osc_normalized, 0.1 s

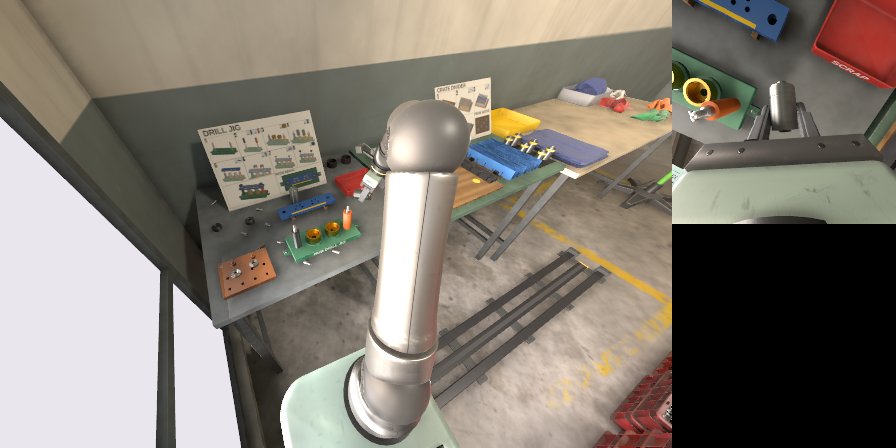R 553 -210 96, 25 19 -95, 59 -81 0, 35. Base. Head -22 46. Camera 7 120 599, 64 -26 -72, -37 -93 0

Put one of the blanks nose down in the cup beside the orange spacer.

[-0.039, 0.095, 0.077, -0.122, 0.169, -0.006, 0.60, 0.000, 0.000, 0.000, 0.000, 0.000]
